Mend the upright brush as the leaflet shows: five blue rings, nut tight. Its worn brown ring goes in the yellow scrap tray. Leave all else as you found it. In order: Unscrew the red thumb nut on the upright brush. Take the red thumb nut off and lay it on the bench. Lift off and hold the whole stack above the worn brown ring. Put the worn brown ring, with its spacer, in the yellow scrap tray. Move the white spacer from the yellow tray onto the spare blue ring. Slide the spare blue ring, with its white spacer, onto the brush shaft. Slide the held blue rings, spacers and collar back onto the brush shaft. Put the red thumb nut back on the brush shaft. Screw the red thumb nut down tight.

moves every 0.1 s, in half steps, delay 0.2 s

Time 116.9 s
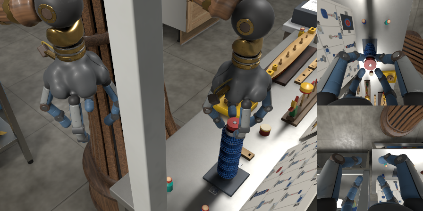C542 R452634387500600500600500504075t500453679i548500679m500547679r452500679e359575431 L541651399500600500401500489050t500535679i535500679m500465679r465500678e466543462

L500498504498406499500
L500498504500406500500e508478488
L501498503500408500500
L501498503500408500500
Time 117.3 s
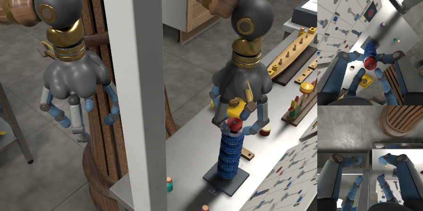C542 R452634387500600500600500504075t500453679i548500679m500547679r452500679e359575431 L541651399500600499433499426050t500535679i535500679m500465679r465500678e467538460

L501498503500432500500e509486491
L503498503500470500500
hold
hold
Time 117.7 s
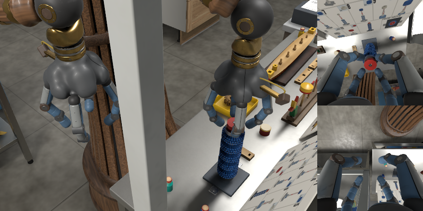C542 R452634387500600500600500504075t500453679i548500679m500547679r452500679e359575431 L541651399500600500491499400050t500535679i535500679m500465679r465500678e468533458

hold
L499498502500504500500t500494500i494500500m500505500r505500500
L499498502500506500500t500489500i489500500m500511500r511500500
L501498503500506500500t500489500i489500500m500511500r511500500
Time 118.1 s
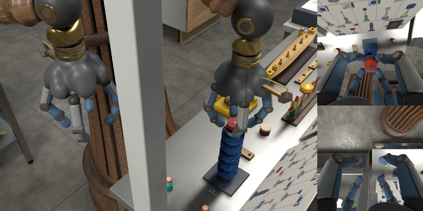C542 R452634387500600500600500504075t500453679i548500679m500547679r452500679e359575431 L541651399500600500493500400050t500535679i535500679m500465679r466500678e468533457

L502498505500506500500t500493497i489500495m500511495r511500495
L502500505500506500500t500484489i476500485m500524485r524500485
L502500505500508500500t500474481i463500473m500536473r537500473
L502496505500530500500t500476485i467500478m500532479r533500478
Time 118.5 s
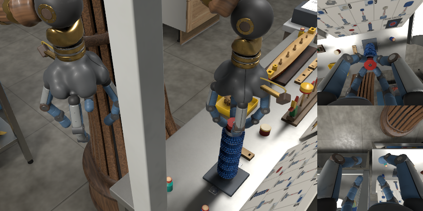C542 R452634387500600500600500504075t500453679i548500679m500547679r452500679e359575431 L541651399500600500488500401034t500527679i527500679m500474678r473500678e468533457

L500494504500556500500t500474484i464500475m501535476r536500475
L500494504500576500500t500473482i462501473m502537474r539499472e499516506
L500494504500588500500
L500494504500594500500i462502473e502520505
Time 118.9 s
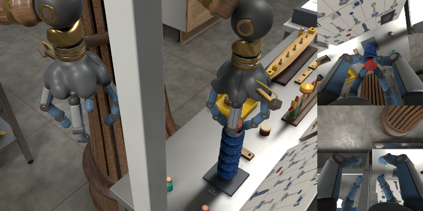C542 R453634387500600500600500504075t500453679i548500679m500547679r452500679e359575431 L541651399500600500459500409031t500526677i525499677m499475677r474501677e467535458

L500494504500596500500t500473483
L502494505500596500500e500522509
L502494505498596499500
L502494505500596500500
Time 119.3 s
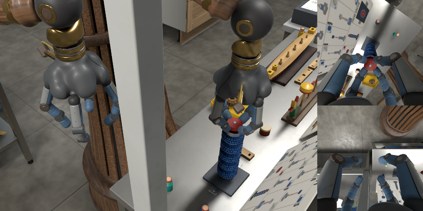C542 R452634387500600500600500504075t500453679i548500679m500547679r452500679e359575431 L541651399500600500409500458031t500526677i525499677m499475677r475501677e467540460

L502494505500596500500e506526507
L502494505500596500500
L502494505500596500500e505526509
L501494507500596500500
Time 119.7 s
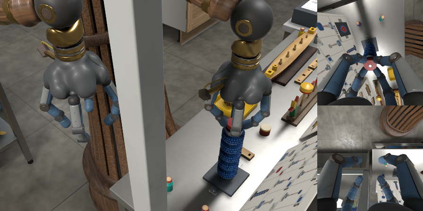C542 R452634387500600500600500504075t500453679i548500679m500547679r452500679e359575431 L541651399500600500405500530031t500526677i525499677m499475677r475501677e466545463

L502494505500596500500i462503473m502537474r538498472
L502494505500598500500e511532509
L502494505500600500500
L502494505500600500500e510532513
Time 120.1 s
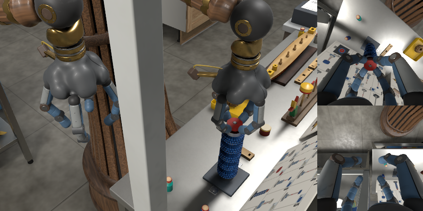C542 R452634387500600500600500504075t500453679i548500679m500547679r452500679e359575431 L541652399500600500450500586031t500525677i525500677m499475677r475500677e466553467

L502494505500600500500
L502494505500600500500e513536515
L502494505500602500500i463508473m507537474r538494472
L505494504500602500500i465514474m513537474r538489473e518536514
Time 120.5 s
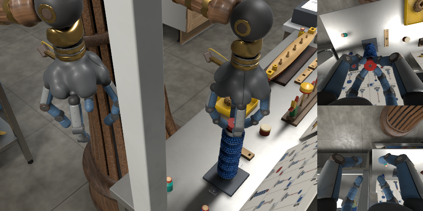C542 R452634387500600500600500504075t500453679i548500679m500547679r452500679e359575431 L541652399500600500523500597030t500525676i524494676m494475676r475505676e467560471

L504492502500576500500t499474484i467520475m519536475r537484474
L501492503499536502500t499474483i467527474m522535475r534480475
Lt499475484i466531474m524533476r530475477
Lt499475484i466534473m526533476r529473478
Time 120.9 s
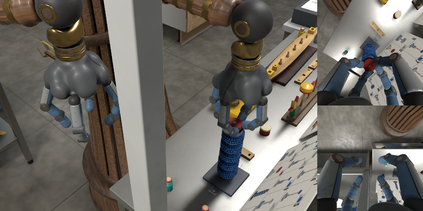C542 R453634387500600500600500504075t500453679i548500679m500547679r452500679e359575431 L541652399500600501574499567025t500523676i520483674m486479674r481513674e470568474

Lt499476484m524533476r529474478
Lt499488493i477515486m509519489r517489490
Lt500501500i499500500m500501500r501500500
Li501500500m501499500r499500500
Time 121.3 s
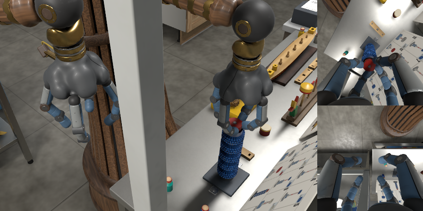C542 R453634387500600500600500504075t500453679i548500679m500547679r452500679e359575431 L541652399500600500575500566025t500523675i520483674m486479674r481513674e470568475

Lt500501499i502500500m502498500r499499499
Lt500501500i503501500m502498500r499498499
Lt500502500i504501500m502498500r498498499
Lt500511502i513508503m505488502r488495502
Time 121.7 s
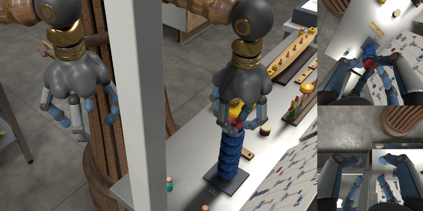C542 R452634387500600500600500504075t500453679i548500679m500547679r452500679e359575431 L541651399500600500576500565030t500526676i522482674m484476675r478514675e470568475

Lt500512502i513511504m512485503r483494503
Lt500508502i511511503m513488503r484487504
Lt500503501i506509502m509495502r493491503
L501486503i503506501m504499501
